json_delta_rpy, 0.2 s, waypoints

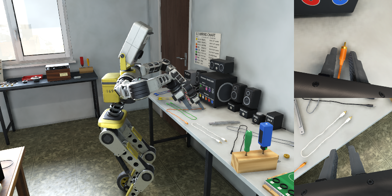R 423 -225 211, 57 0 -82, 1 -100 0, 23. L 570 259 16, 57 6 -82, 11 -99 0, 24. Base. Camera 306 -1468 698, -9 94 -33, 100 9 -4

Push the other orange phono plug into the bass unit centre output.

{"right": {"position": {"x": 0.0, "y": 0.1, "z": -0.1}}, "left": {"position": {"x": -0.8, "y": -0.6, "z": -1.0}, "rotation": {"roll": 0.0, "pitch": 0.1, "yaw": 0.0}, "grip": 0.00}, "base": {"forward": 0.3, "left": -0.1, "turn_left": 0.0}}
